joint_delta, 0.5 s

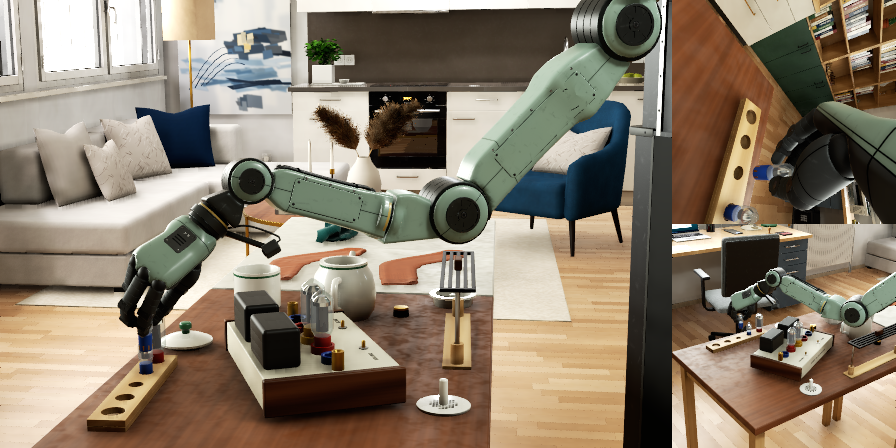R joints 10 39 68 7 -60 -55, 853 -129 123, 29 -44 -85, 84 55 0, 15, tips 19 38 148, 31 71 150, 8 73 150, -13 51 68. Torso joints 602. Base. Camera 1220 1371 548, -41 -89 -18, -91 42 -1

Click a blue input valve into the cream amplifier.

R457414765438316593485t502520493i498489496m499491496r500501500 B500500500
